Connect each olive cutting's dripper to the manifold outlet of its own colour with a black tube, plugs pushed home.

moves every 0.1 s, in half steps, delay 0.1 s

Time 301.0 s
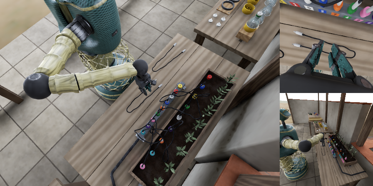C566 R491748365509599488421500439026e379659332

R535506523506570502500
R534508524506570502500
R533510523507570500500e555490512
R535512523507572500500e552496510
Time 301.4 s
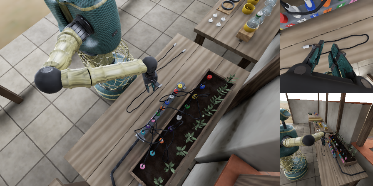C566 R499750370501599490401500488026e393654336

R535514523508572499500e550492513
R535514523507570497500e546490515
R534516524505568496500e542494513
R529520521505562496500
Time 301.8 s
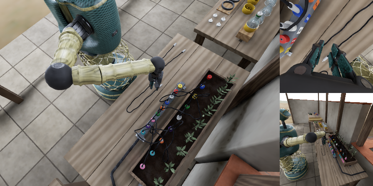C566 R506753375498600496409500540026e403653339

R526524516505552496500
R521524512502540497500
R515522510501530498500
R507518507501518498500
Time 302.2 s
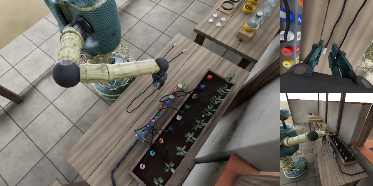C566 R511758378499600499429500570026e410652340

R503514502
R502508501500502500500
hold
hold
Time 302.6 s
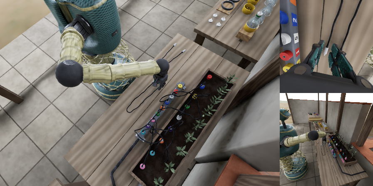C566 R512761379499600500433500575026e411653341

hold
hold
R499506502
R498512503501500498500
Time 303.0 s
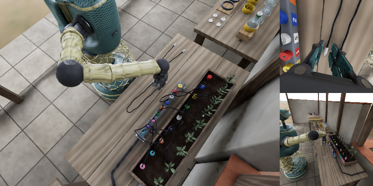C566 R512761379499600500433500574026e411653341

R495520504
R496526502
R498528503498500499500
R500526503
